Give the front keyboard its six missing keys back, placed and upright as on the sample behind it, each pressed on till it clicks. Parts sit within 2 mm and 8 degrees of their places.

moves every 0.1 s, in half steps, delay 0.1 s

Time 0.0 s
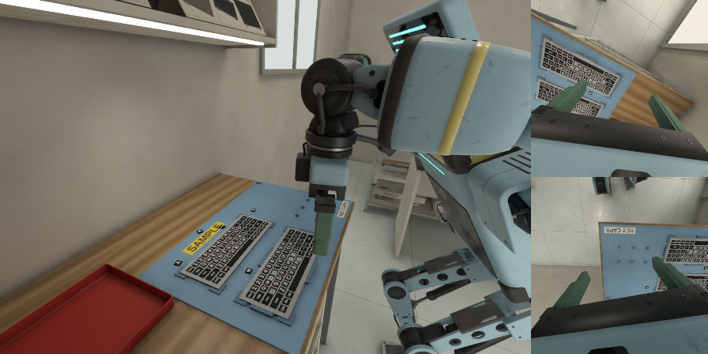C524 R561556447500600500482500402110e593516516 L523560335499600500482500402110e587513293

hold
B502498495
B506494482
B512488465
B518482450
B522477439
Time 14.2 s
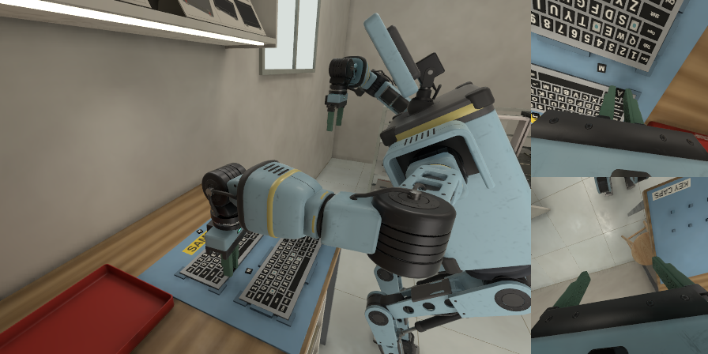C524 R569556501501600500450500414110e623516555 L484607359499600500465500406016e551554320

L585514467498510498500e568602478
L568512472498506498500e555550483
L543508481498504498500e536516487
L523508489e521500490
L507504495e505496497
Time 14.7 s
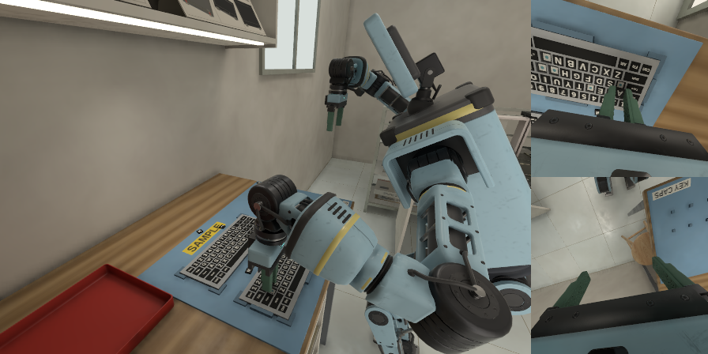C524 R569556501501600500450500414110e623516555 L504610352499600500458500409016e568577313

hold
hold
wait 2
L502502500
L502506500e502496498
L500506500e501486496
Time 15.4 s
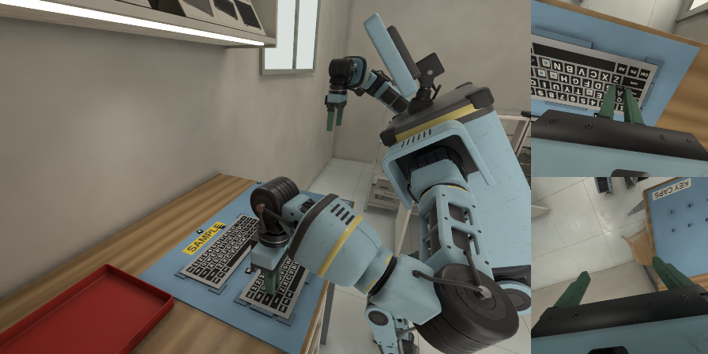C524 R569556501501600500450500414110e623516555 L505610351500600500458500409016e569577312

L500504500e501486496
L500504500
L500502500500502500504
hold
hold
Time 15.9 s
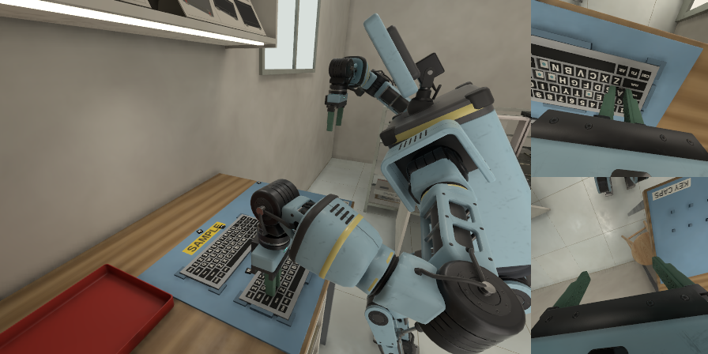C524 R569556501501600500450500414110e623516555 L505612351500600500457500410017e569575312

hold
hold
L500498500
L500494500500500500488
hold
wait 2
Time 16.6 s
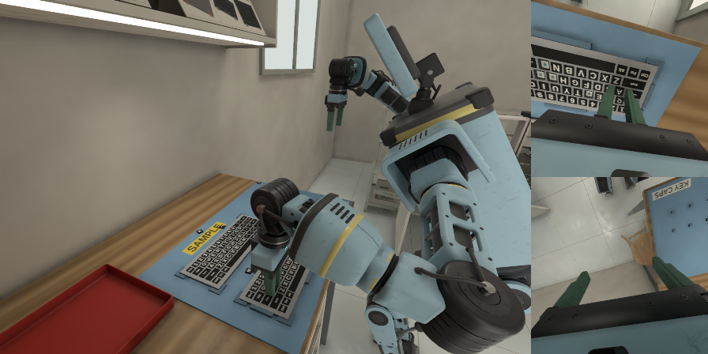C524 R569556501501600500450500414110e623516555 L505611351500600500457500410020e569575312

hold
hold
hold
L500506500
L500510500
L500516500
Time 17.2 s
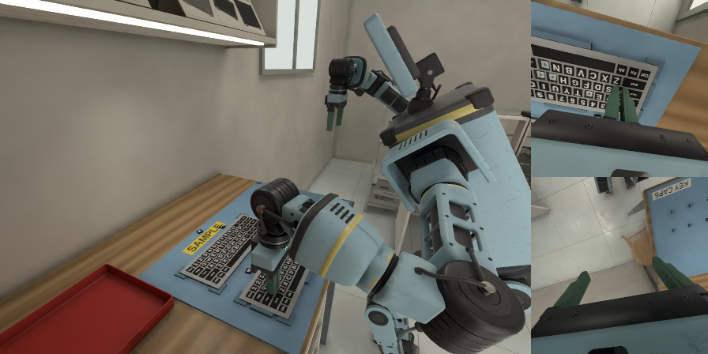C524 R569556501501600500450500414110e623516555 L505611351500600500457500410005e569575312

L500520500
L500522500
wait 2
L500512500
L500502500500500498517
L497494503500498500500
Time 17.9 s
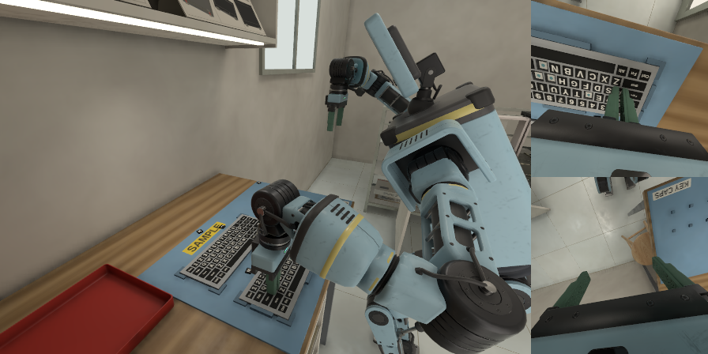C524 R569556501500600500450500414110e623516555 L505612351500600500457500410005e569575312

L492486508
L483484521502496500500
L470490532502492500500
L460498542500490500500
L454504549500488500500
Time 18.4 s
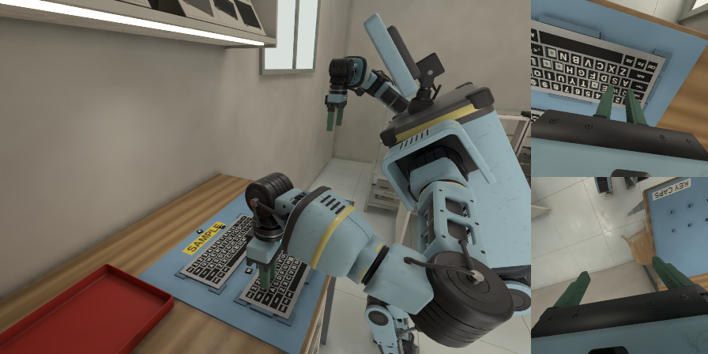C524 R569556501501600500450500414110e623516555 L502609356500600500460500408022e564570313

L457506548500488500500
L465506537500490500500
L478504524
L491502512
L497500503
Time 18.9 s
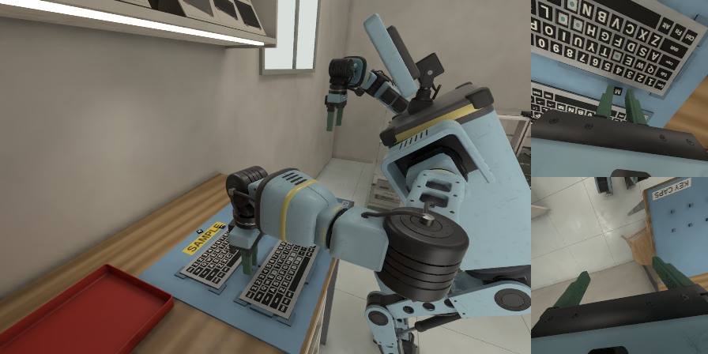C524 R569556501501600500450500414110e623516555 L492610366500600500469500405022e552556319

hold
hold
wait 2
L498508502
L498514502
L500514500
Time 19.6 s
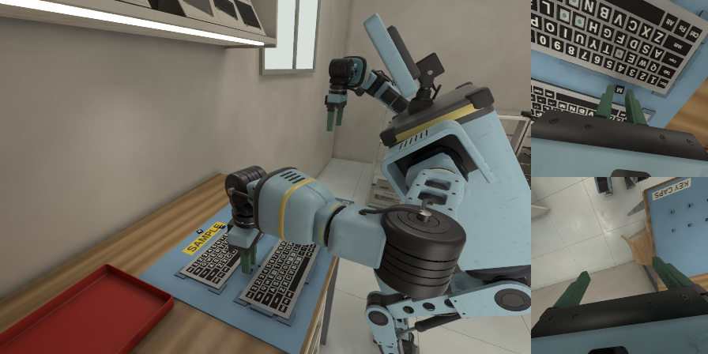C524 R569556501501600500450500414110e623516555 L491611367500600500468500405022e552556319

L500510500
L500506500
hold
hold
L500500500500500500496
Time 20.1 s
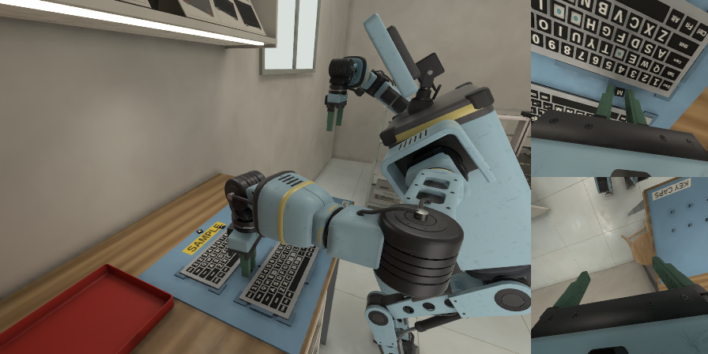C524 R569556501501600500450500414110e623516555 L491613367500600500468500405022e552556319

L500502500
hold
hold
L500500500500500500496
hold
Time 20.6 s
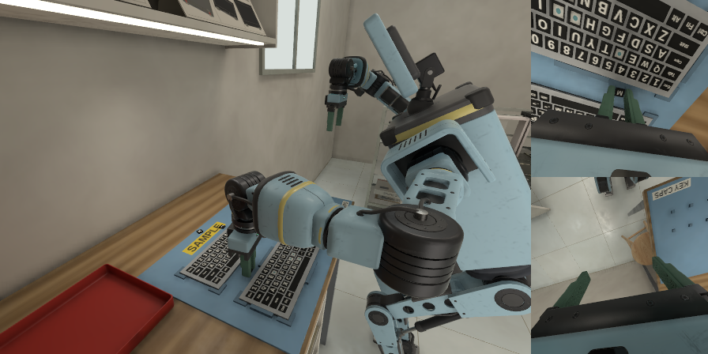C524 R569556501501600500450500414110e623516555 L491614367500600500468500405015e552556319

L500498500
L500490500
L500480500
L504476501
L510476502
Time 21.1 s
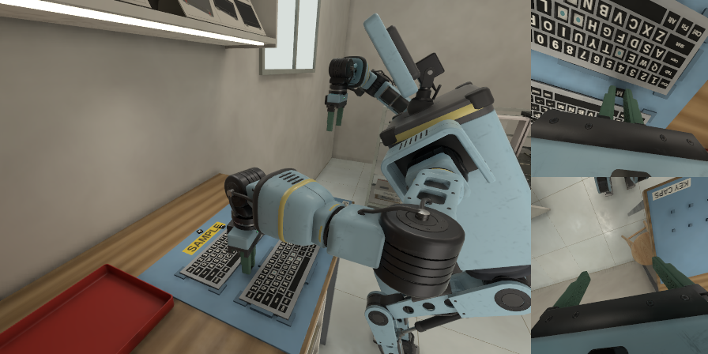C524 R569556501501600500450500414110e623516555 L491611367500600500468500405015e552556319

L525480508500502500500
L544486514500506500500
L565492522500508500500
L582500528500508500500
L590508530500510498500
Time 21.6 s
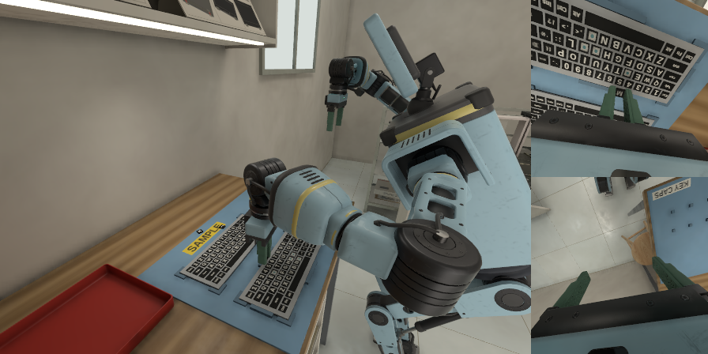C524 R569556501501600500450500414110e623516555 L503607371499600500464500407016e556561317

L586512527500510498500e527530489
L571514522500508498500
L555512518500506498500
L534508512
L517506506
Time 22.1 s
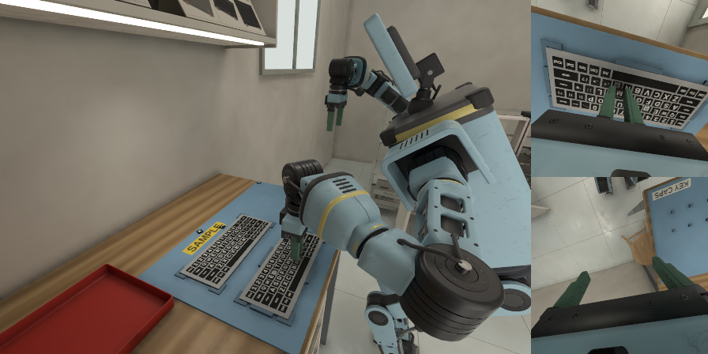C524 R569556501501600500450500414110e623516555 L521610377500600500458500409016e563569314

hold
hold
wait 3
L498502500
L498506500500502500500
L500506500
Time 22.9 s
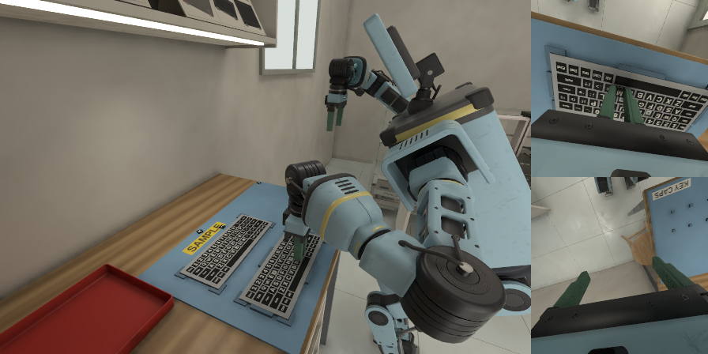C524 R569556501501600500450500414110e623516555 L523610377500600500458500409016e563570313

L500506500
hold
L500502500500500500504
hold
hold
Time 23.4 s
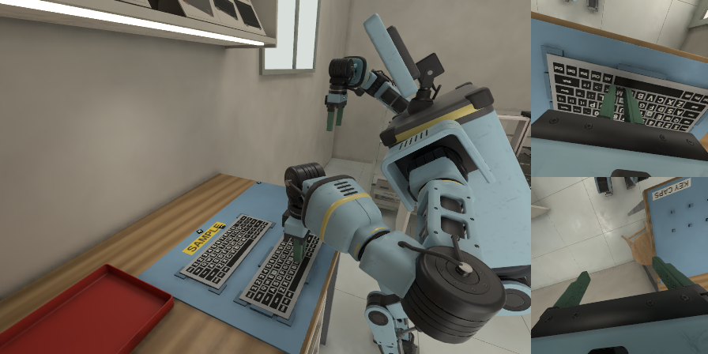C524 R569556501501600500450500414110e623516555 L522612377500600500457500410016e563570313

hold
hold
L500496500
L500494500500500500488
hold
hold
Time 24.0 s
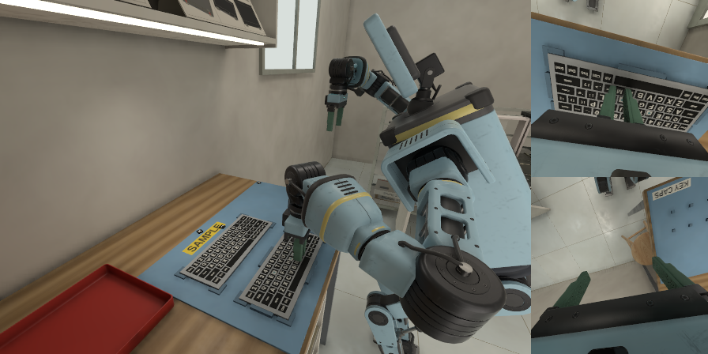C524 R569556501501600500450500414110e623516555 L522611377500600500457500410007e563570313

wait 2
L500504500
L500510500
L500516500
L500520500
L500520498
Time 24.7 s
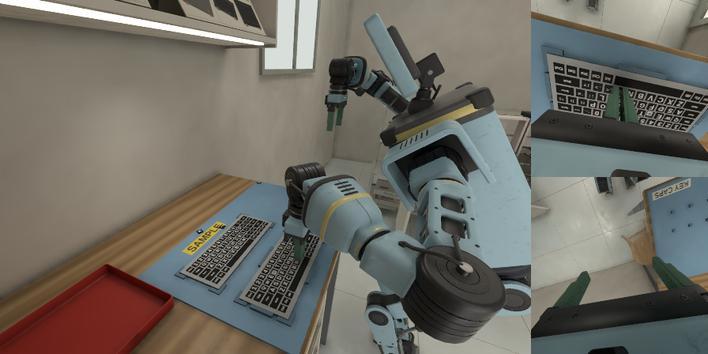C524 R569556501500600500450500414110e623516555 L522612378500600500457500410005e563570313

L500520498
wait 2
L500508500
L500496500500500500517
L498482502500500500500
L490472506
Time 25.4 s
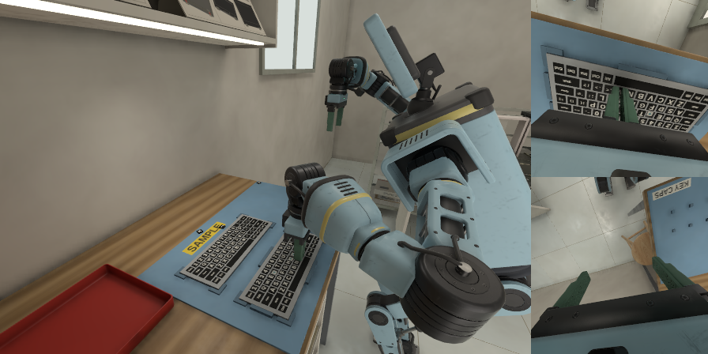C524 R569556501501600500450500414110e623516555 L522612378500600500457500410005e563570313

L474476517
L455484529500498500500
L431490544
L414494555500498500500
L405498561500498500500
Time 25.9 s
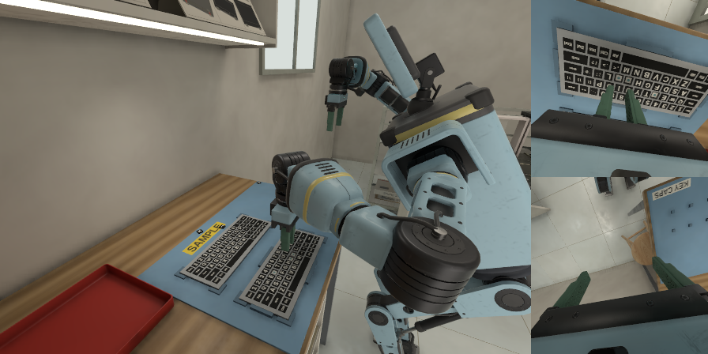C524 R569556501501600500450500414110e623516555 L513606384500600500458500409022e553557318

L400500564500498500500e426412586
L397504568502496500500e430436595
L397510568e435458600
L400514564502498502500e440476604
L409520560e450494598
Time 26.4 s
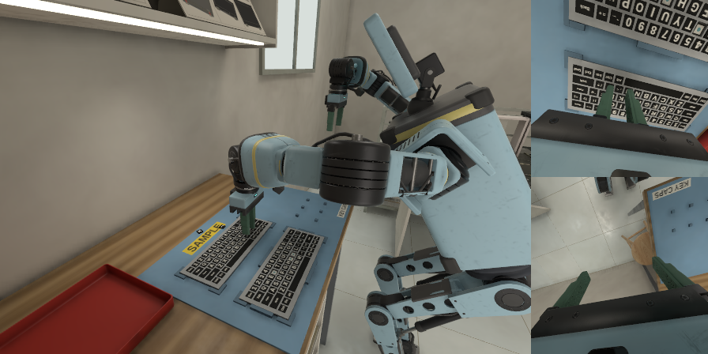C524 R569556501501600500450500414110e623516555 L486606401501600500460500408022e533536342

L424520549
L443516537500498500500
L467510521
L484508509
L493504503502500502500
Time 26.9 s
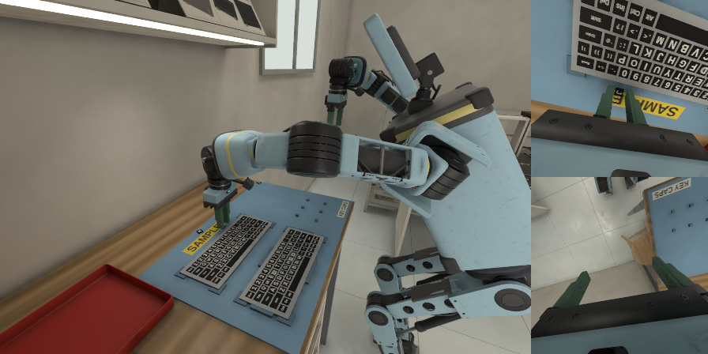C524 R569556501501600500450500414110e623516555 L468611412501600500461500408022e523536363

hold
hold
hold
hold
L500506498
L501512496500502500496
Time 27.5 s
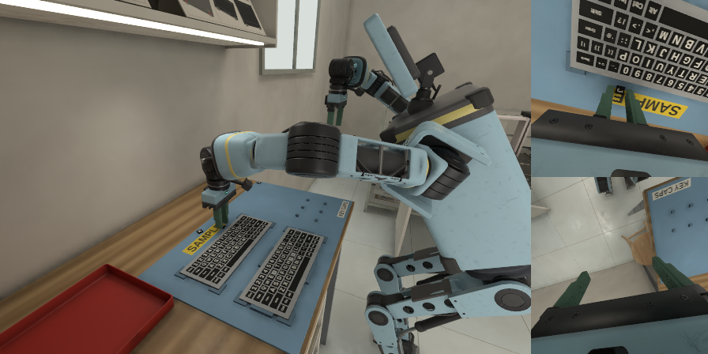C524 R569556501501600500450500414110e623516555 L467611413500600500461500408022e523536363

L500510498
L500504500
hold
L500502500500500500496
hold
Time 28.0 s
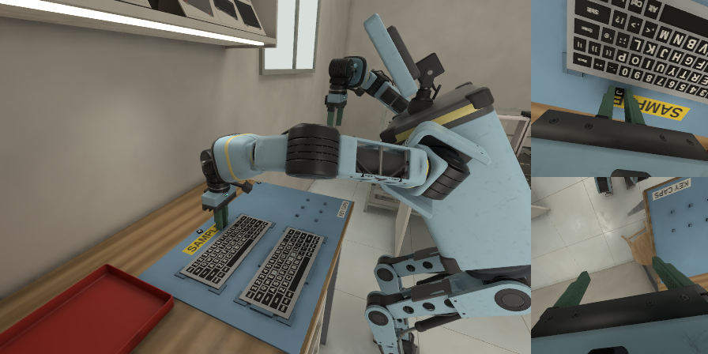C524 R569556501501600500450500414110e623516555 L467613412500600500461500408016e523537363

L500498500
L500490500
L502482500
L505478497500504500500
L512478492500510500500
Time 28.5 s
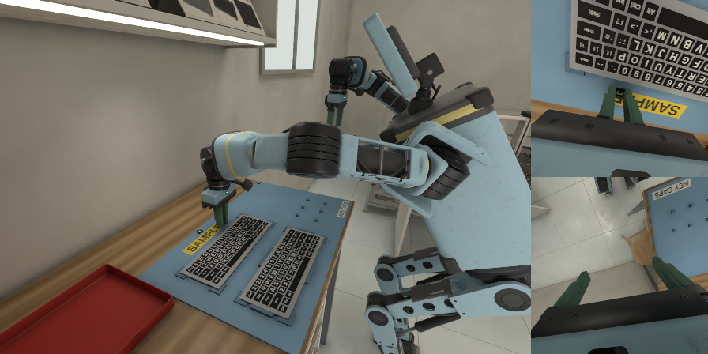C524 R569556501501600500450500414110e623516555 L467610412500600500460500408016e523536363

L529480478500528500500
L551486462500548500500
L576490445500570500500
L597494431500588500500
L609500422500600500500
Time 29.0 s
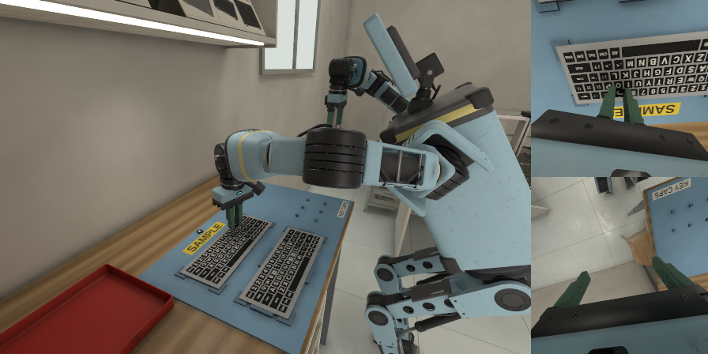C524 R569556501501600500450500414110e623516555 L481606403499600500425500434016e529535349

L614506418500604498500
L611510422500604498500
L604512427498598500500
L585512439498580500500
L566512453498560498500e564578459
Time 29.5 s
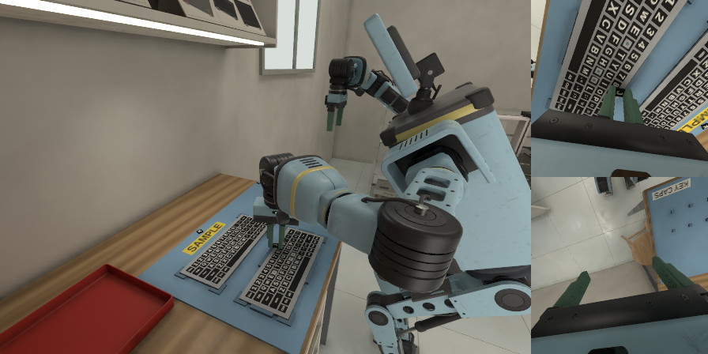C524 R569556501501600500450500414110e623516555 L510608383499600500402499520016e551554320

L539510472498536498500e540538478
L518506485498516500500e518516492
L505502495498506500500
hold
hold
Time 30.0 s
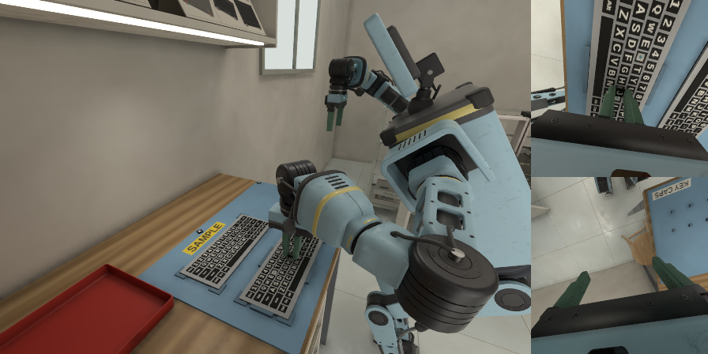C524 R569556501501600500450500414110e623516555 L517610377500600500410500543016e561566314

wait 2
L500502500
L500506500
L500506500
L502504500
L502504500
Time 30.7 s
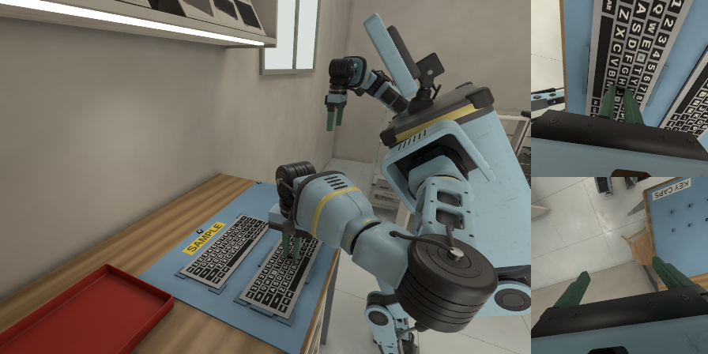C524 R569556501501600500450500414110e623516555 L517611377500600500409500542016e560566314

L500502500500500500504
hold
hold
L500498500
L500496500500500500488
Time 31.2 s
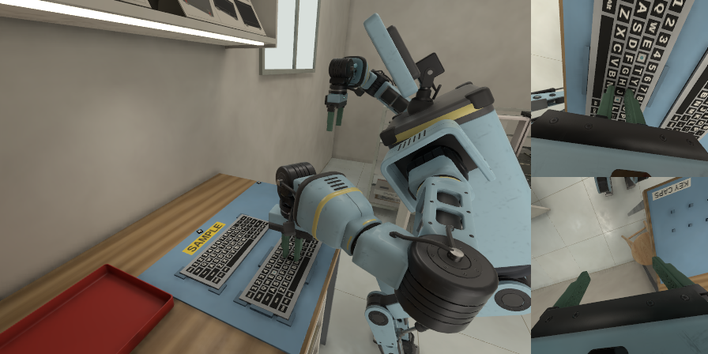C524 R569556501501600500450500414110e623516555 L517611377500600500409500542020e560566314

L500496500
hold
hold
hold
L500504500
L500510500
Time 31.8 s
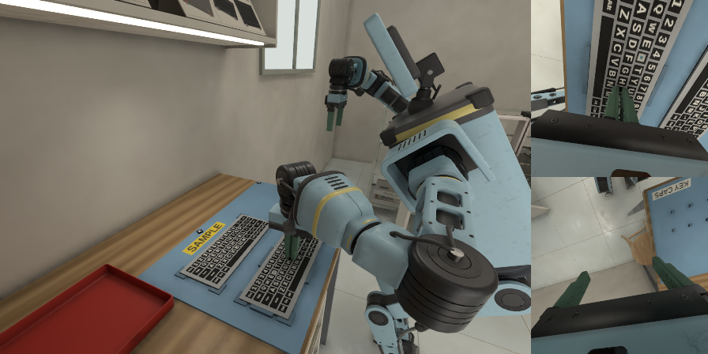C524 R569556501501600500450500414110e623516555 L517611377500600500409500542005e560566314

L500516500
L500520500
L500520500
L500520500
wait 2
L500506500
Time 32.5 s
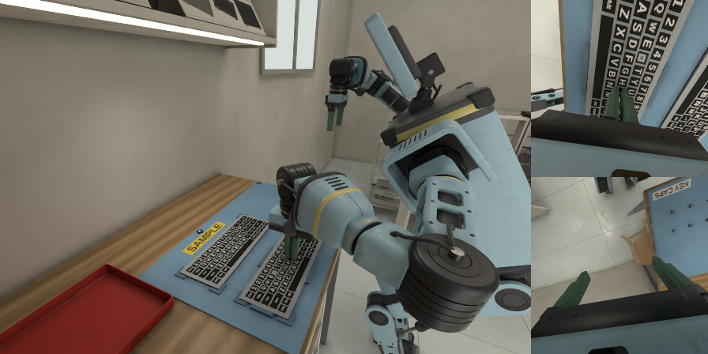C524 R570556501500600500450500414110e623516555 L517612377499600499409500543005e560566314

L500494500502500498517
L496482501
L489472506500502500500
L468474514500506500500
L446482523500510500500
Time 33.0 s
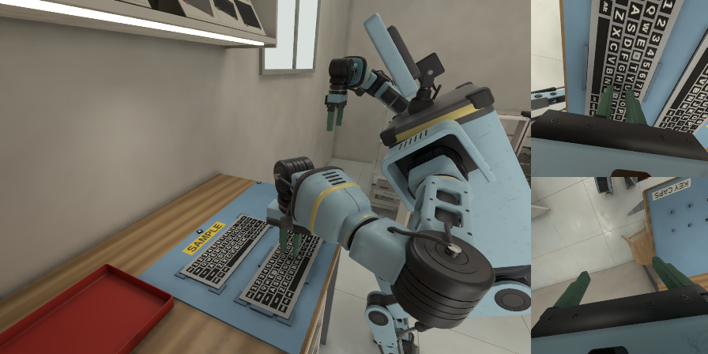C524 R569556501501600500450500414110e623516555 L515608378500600500410500544022e559564315

L419490535500514500500
L398496545500518500500
L386498553500520500500e421414581
L380500554500522500500
L377506555502522500500
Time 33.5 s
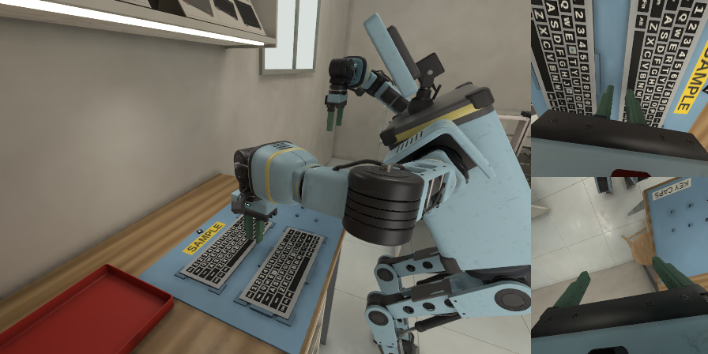C524 R569556501501600500450500414110e623516555 L490605389501600500418501557022e542544329

L378510553502520502500
L387516551502520502500
L396518547502518502500
L412518538500516502500
L430518532500512502500
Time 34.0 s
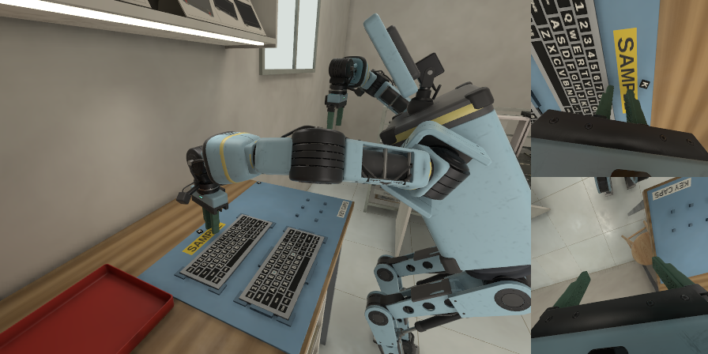C524 R569556501501600500450500414110e623516555 L460608402501600500430500571022e524538359

L455514519502508502500
L476510509
hold
L498502500
hold
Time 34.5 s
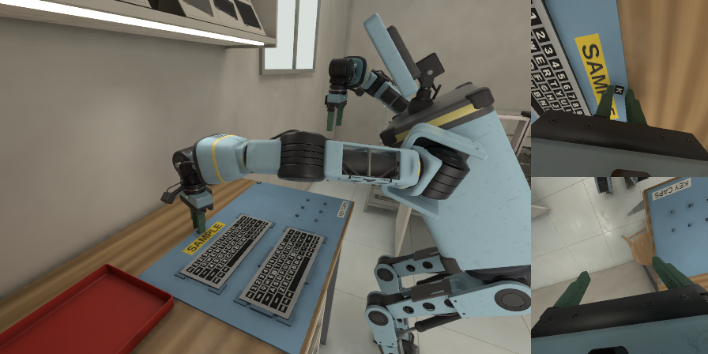C524 R569556501501600500450500414110e623516555 L451611406500600500433500574022e519543373

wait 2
L500506498
L500512498500500500496
L500512498
L500506500498500500496
hold
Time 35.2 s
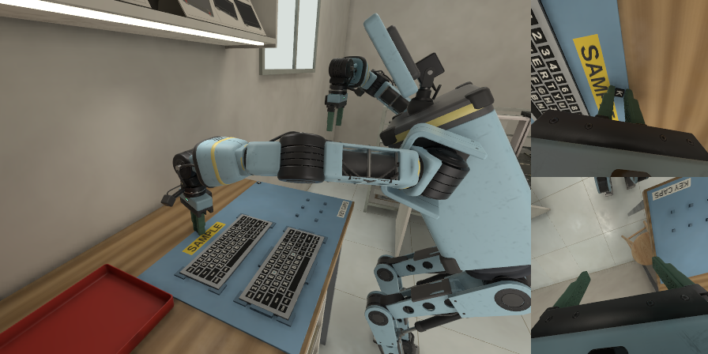C524 R569556501501600500450500414110e623516555 L451613406500600500433500574015e519543372

hold
L500492500
L502482498
L505476497502498500500
L511476494
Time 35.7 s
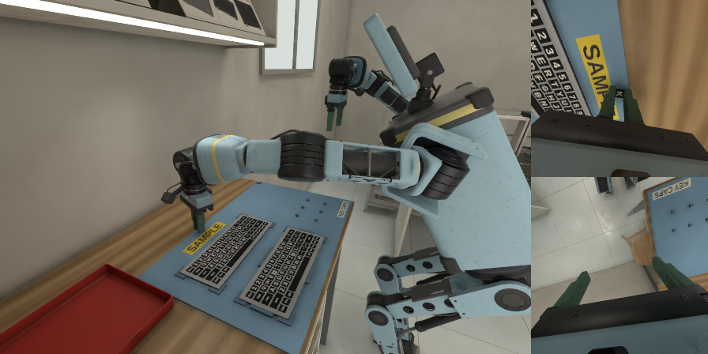C524 R569556501501600500450500414110e623516555 L452610406500600500433500574016e520543372

L531480488500494500500
L555486481500490500500
L580490470500486498500
L598494464500484498500
L611498459500482500500
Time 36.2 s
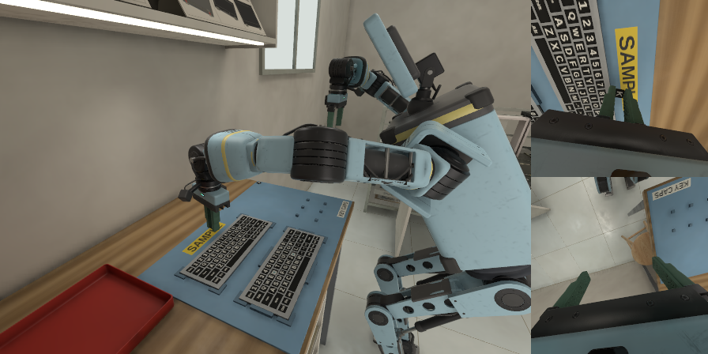C524 R569556501501600500450500414110e623516555 L466606400500600500427500568016e525537358

L620500457500480498500e558520392
L625502454498480498500e564540395
L625504452498480498500
L620508455500480498500
L616512458500480498500
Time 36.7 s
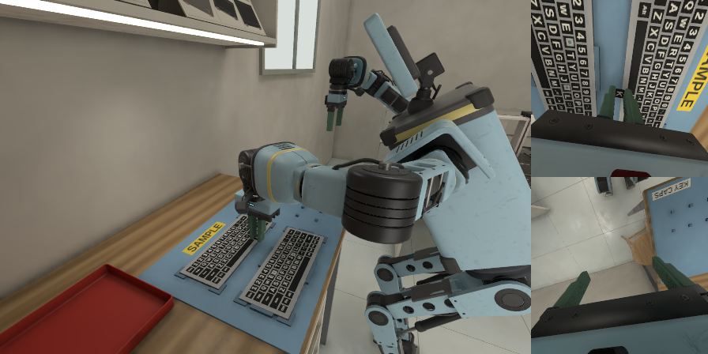C524 R569556501501600500450500414110e623516555 L498607389499600500416499554016e542543329

L600514465498482498500
L576512472498488498500
L547508482498492498500
L523506489
hold
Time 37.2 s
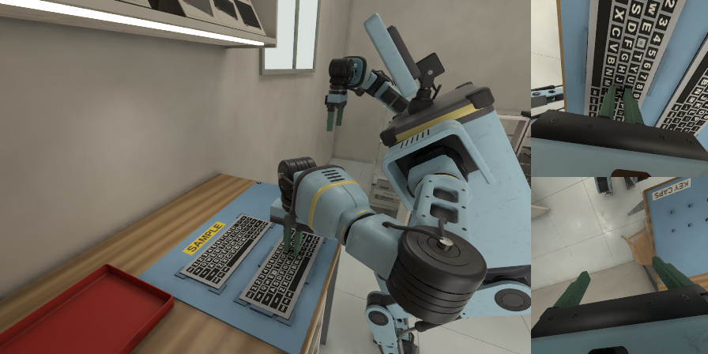C524 R569556501501600500450500414110e623516555 L519610382499600501410499543016e557563316

L502502498
hold
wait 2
L500502498
L500506498
L500508500
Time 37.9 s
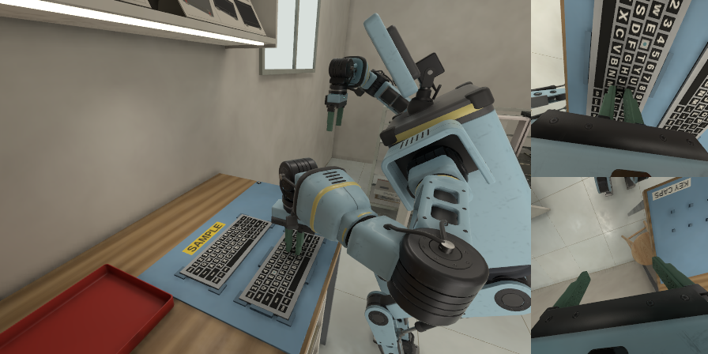C524 R569556501501600500450500414110e623516555 L519610381500600500410500543016e558564315

L500506500
hold
L500502500500498500504
hold
hold
